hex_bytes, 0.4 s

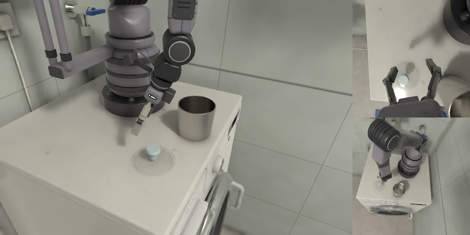R -70 315 474, -39 92 7, 21 2 98, 68. Camera 1248, 2 54 84, 100 -3 0

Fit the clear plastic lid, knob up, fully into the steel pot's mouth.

7958417D77917AE8DF425
